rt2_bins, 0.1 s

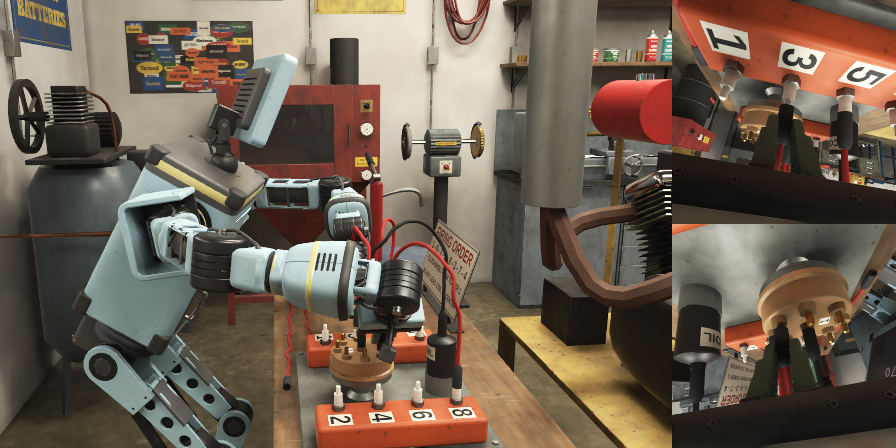R 524 -444 950, -12 70 -70, -99 -17 0, 14. L 471 -261 927, 11 -71 -70, 99 15 0, 14. Base. Camera 507 -1519 1407, -6 97 -22, 100 6 -1

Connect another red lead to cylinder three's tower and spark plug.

0 128 128 128 128 128 128 254 128 128 128 128 128 128 255 128 128 128
